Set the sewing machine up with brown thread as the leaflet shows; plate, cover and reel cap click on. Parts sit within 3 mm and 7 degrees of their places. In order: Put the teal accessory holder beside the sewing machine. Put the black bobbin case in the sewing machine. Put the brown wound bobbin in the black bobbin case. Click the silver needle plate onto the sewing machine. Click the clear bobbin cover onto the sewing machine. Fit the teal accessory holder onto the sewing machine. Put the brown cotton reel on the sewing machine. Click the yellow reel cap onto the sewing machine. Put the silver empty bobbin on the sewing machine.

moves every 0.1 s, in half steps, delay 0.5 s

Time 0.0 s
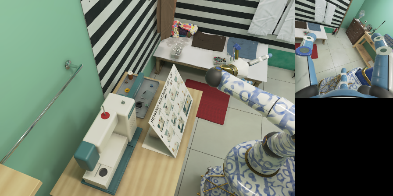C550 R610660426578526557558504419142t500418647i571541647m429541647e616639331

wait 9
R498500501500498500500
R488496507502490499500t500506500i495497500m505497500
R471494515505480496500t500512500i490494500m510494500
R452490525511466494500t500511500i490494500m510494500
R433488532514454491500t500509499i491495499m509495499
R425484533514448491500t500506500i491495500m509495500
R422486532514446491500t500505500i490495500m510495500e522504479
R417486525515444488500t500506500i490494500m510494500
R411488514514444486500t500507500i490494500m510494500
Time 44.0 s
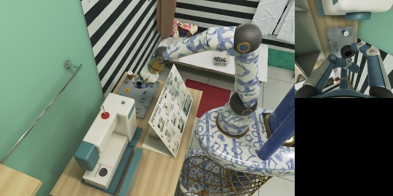C550 R492703435459590514442463572042t500529603i526514648m475515648e586608400

R470514381496482501500
R465526385498484501500
R462540388500484500500
R460550395504484499500
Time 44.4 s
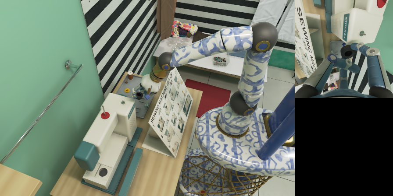C550 R490698409455589504434463566042t500529603i526514648m475515648e591607398

R455560399506484498500
R452570407508486499500
R450580414510488498500
R450584420511488496500
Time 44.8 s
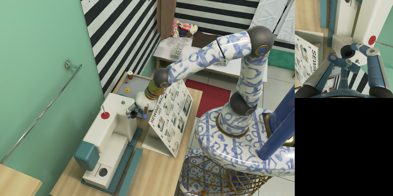C550 R483702384454589497427464557042t500529603i526514648m475515648e582609392

R448588426511488496500
R446588431513488495500
R441588441514490492500
R440584461515490490500
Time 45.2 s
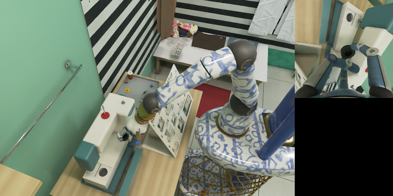C550 R474715364456590497420462547042t500529603i526514648m475515648e566617380

R443574481514492491500
R457552495511496494500
R474532499507498497500
hold
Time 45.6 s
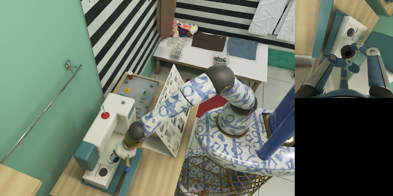C550 R463733348461592502415463537042t500529603i526514648m475515648e550634367

hold
R499500503
hold
R498502501
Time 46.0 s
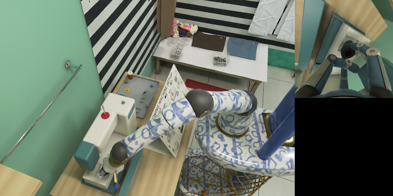C550 R453746344467594509411466530042t500528603i526514648m475515648e540649362

R496504501
R493510503
R487516505500502500500
R485516506
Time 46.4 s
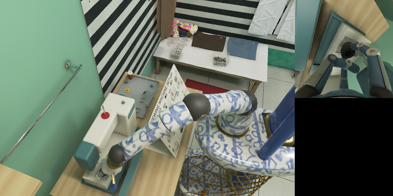C550 R452748344467594510411465530042t500529603i526514648m475515648e540649362

R489512504500502500500
R494506502
R498502501
hold
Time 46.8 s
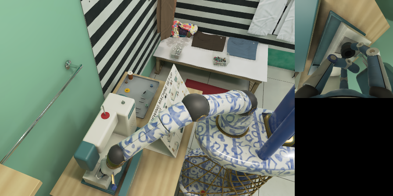C550 R451749345467594510411465530042t500529603i526514648m475515648e538652362

hold
hold
hold
R503502501499498498500
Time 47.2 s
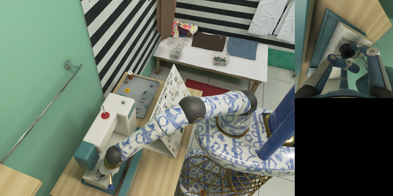C550 R449751345467594511411465531042t500529603i526514648m475515648e537654362

R503504501
R503504501
R502506499
R502506499
R502508499
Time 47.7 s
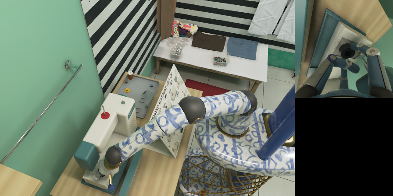C550 R449752345467594510411466530042t500529603i526514648m475515648e537654362

R503508501
R503510501
R500508500
R500500500
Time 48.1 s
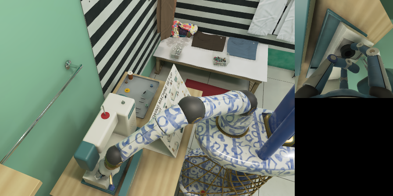C550 R449753345468594510411466530042t500528603i526514648m475515648e537654362

Ri495499499
hold
hold
R500500500t500500499
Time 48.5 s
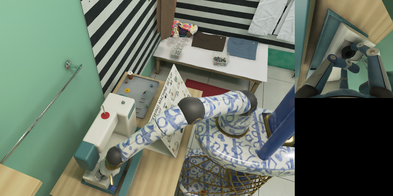C550 R450754345468594510411466530042t500529603i525515647m475515648e536655362

hold
hold
R498498501496500491500
R494496500493500475500
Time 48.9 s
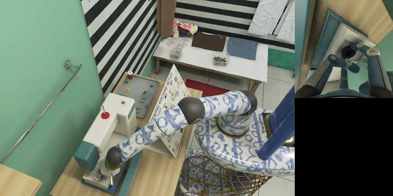C550 R450754345468594510411466530042t500529602i526515648m476515648e536655362

R494494500493498477500
R496496501496498489500
hold
R500500500
Ri503502500m499501500
Ri504503500m496502500
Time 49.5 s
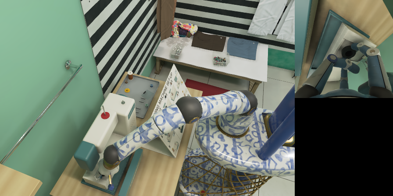C550 R449754346478597507408476531042t500528602i526515648m476515648e532659366

Ri504502500
Ri505502500m497502499
Ri507502501m497502500
Ri507502501m498501500
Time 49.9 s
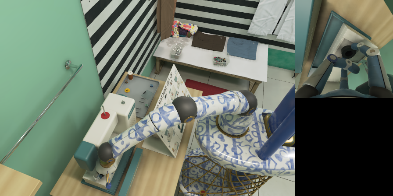C550 R449754346480598506407479531042t500529602i526515648m476515648e532660367

Ri507501501
Rm499500501
Ri506500501
Ri506499501
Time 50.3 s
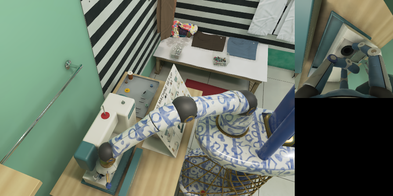C550 R449753346480598506407479531047t500528602i528517647m472517647e532660367

Ri505498501
Ri504498501
Ri503497501m498501501
Rm497501500
R501494497
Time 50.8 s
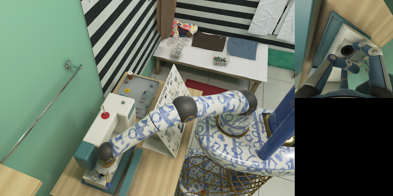C550 R449753346480598506407479531048t500528602i529517647m472518648e532659367

R504482499
R504482499i501503501m501500500
Ri499504499m501499499
R500498500i499503499m500499499
Ri501502499
Ri501501499
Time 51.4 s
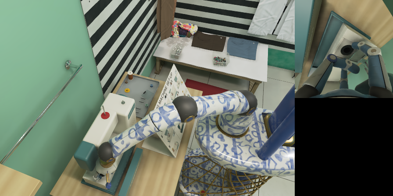C550 R449752345480598506407479531050t500529602i531514648m469519648e532658367

Ri495497499m505497499
Ri495497500m505497500
hold
Ri496498500m504498500
Ri495497500m505497500
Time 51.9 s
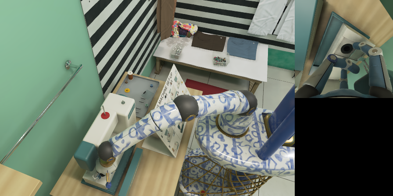C550 R450751345480598506407479531050t500529602i531518647m470518647e533658367

hold
hold
hold
hold
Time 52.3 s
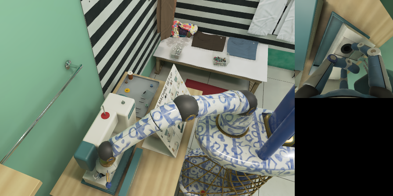C550 R450751345480598506407479531042t500528602i526515647m475515647e532658367

hold
R516484498498502505500
R534466500493504511500
R556438511491506516500
R566418526488508519500
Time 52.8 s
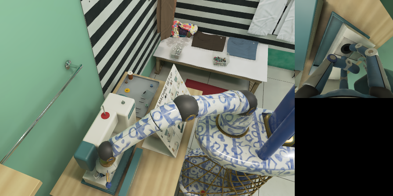C550 R450751345480598506407479531036t500529602i522513647m479512647e532658367

R566408545488508519500
R556408562489508517500
R547408572489508517500
R543410580490510514500
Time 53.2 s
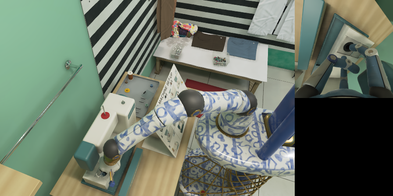C550 R456744346473596503410474534036t500529602i522512647m479512647e540645368

R543414584492510514500
R538420588492510512500
R536428595495512510500
R535438604497512508500
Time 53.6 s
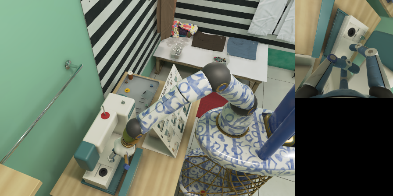C550 R468724357459591496416464541036t500528602i522512647m479512647e558622378

R535450609500512504500
R533462614501514502500
R530474619504516500500
R529486622507516497500
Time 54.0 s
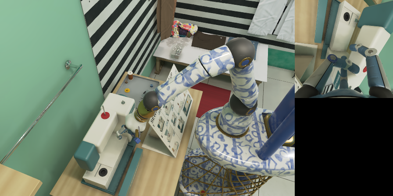C550 R476707376449586495424458550036t500529602i522512647m479512647e576611390

R523498622509516495500
R517506624508516493500
R510516622508516493500
R503522621509516495500
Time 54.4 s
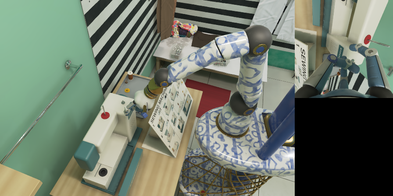C550 R483699400446584500431456557036t500528602i522512647m479512647e588607398

R492530621509516495500
R485536619506516493500
R478542616506516493500
R472546613507516495500
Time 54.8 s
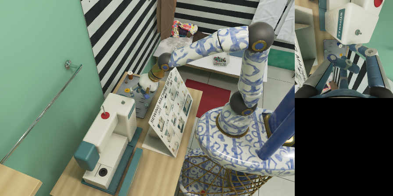C550 R487700426451586510435456562036t500529602i522512647m479512647e587608401

R465550612507514495500
R461552607507514495500
R456556604505514496500
R455560601505514496500
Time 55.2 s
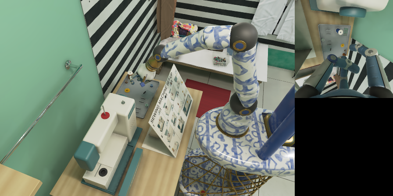C550 R485707451456588519441456567036t500529602i522512647m479512647e574612406

R454564599505514496500
R453568597505514496500
R456574592505514496500
R460582586505514496500
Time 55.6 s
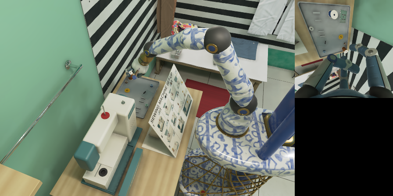C550 R477718474463589526446456572036t500529602i522512647m479512647e557622415

R465594571504512494500
R471604554502512493500
R481608529502510493500
R493602509500508494500
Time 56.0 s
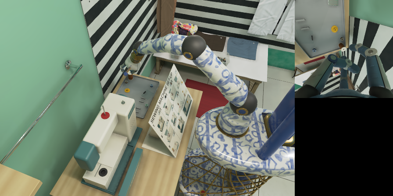C550 R468733495470590532451457576036t500529602i522512647m479512647e541641426

R497578497500504496500
R497548497499502498500
R497522499
R500508500500500500500
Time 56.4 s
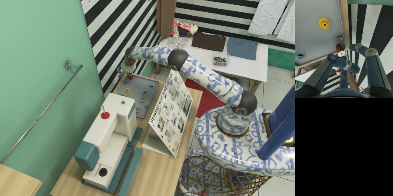C550 R463753507478591534456459580036t500528602i522512647m479512647e532665435

hold
hold
R503498501498506501500
R505500502498514501500
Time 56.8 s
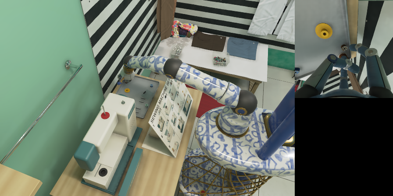C550 R463765507481592534457461581036t500529602i522512647m479512647e530675436

R511502507496524501500
R515502507493530505500
R518502508493532505500
R515504507494530502500
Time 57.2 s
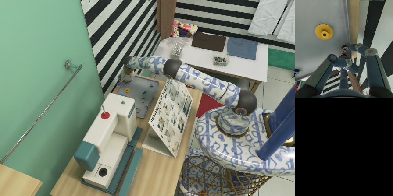C550 R463765507482592534458461582036t500528602i522512647m479512647e530675436

R508508505496520501500
R506508504498512501500
hold
R502502499
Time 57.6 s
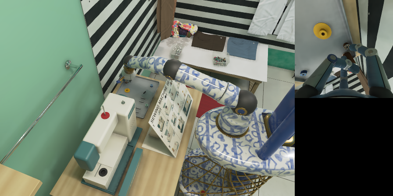C550 R466766509486593533476464590036t500529602i522512647m479512647e530676437

hold
hold
R500500500
R500504500498500501500
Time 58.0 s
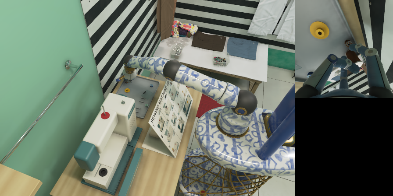C550 R468767509489594533486466593036t500529602i522512647m479512647e530679437

R501508502
R501508502
R500506500
R500500500i500500499
hold
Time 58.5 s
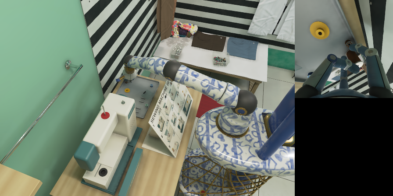C550 R468768509489594532486466593036t500528602i522512647m479512647e530679437

hold
hold
Ri500500501
R500498500
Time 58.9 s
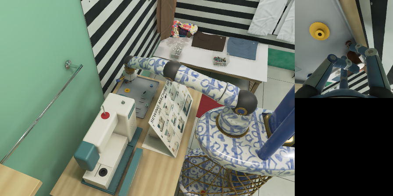C550 R468769509489594532486467593036t500529602i521513647m479512647e530680438

R502498499
R503500497
R504500494
R505500492
R505500490
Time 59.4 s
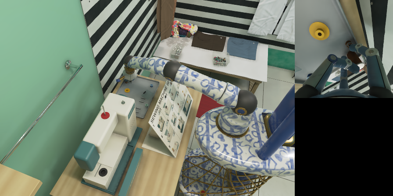C550 R468769509489594532486467593036t500528602i521512646m479512647e530680438

R506500487
R508500486
R510500486
R510498488
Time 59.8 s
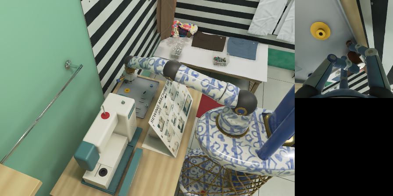C550 R468769509489594532486467593036t500529602i521512647m479512647e529678437

R510500488500500500500i500499499
R507496489
R504488494
R502484499
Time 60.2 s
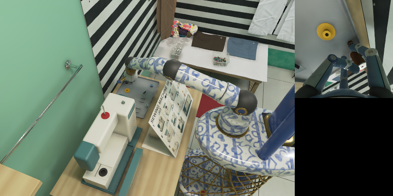C550 R470769506489594532486467593036t500529602i521513647m479512647e529674434

hold
R500496500
hold
Ri500500501
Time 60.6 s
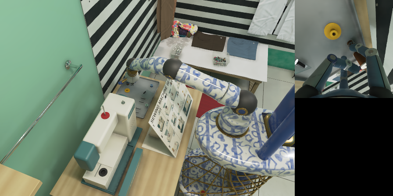C550 R471768504488594532486466593036t500528602i521512646m479512647e529671432

R498500501500498500500
R496500501500494500500
R494500502499486498500
R492498501499478496500
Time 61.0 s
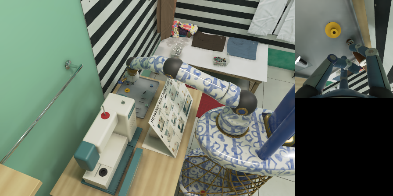C550 R471766504488594532486467593036t500529602i521512646m479512647e529670432

R487498501498472494500
R485498501496470495500
R486500503496470495500
R488500502498472494500
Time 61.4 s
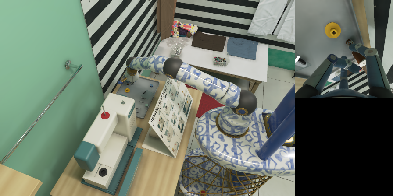C550 R470766504487594531481467592036t500528602i521512647m479512647e529670433

R490498502499478496500
R492498501497484499500
R496498501499490498500
hold
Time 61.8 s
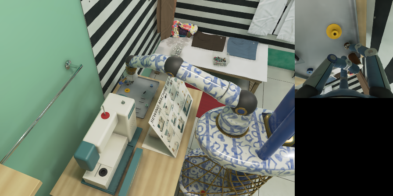C550 R468766504485595527461469587036t500529602i521512647m479512647e531672437

hold
R500500500
hold
R500502500
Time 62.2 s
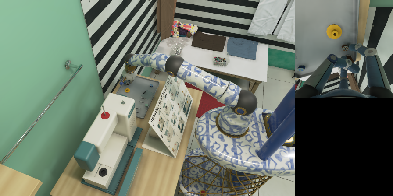C550 R466766504484596524450471581036t500529602i521512647m479512647e532674440

R500504500
R501508502501500502500
R503510501
R502510499
R500510500
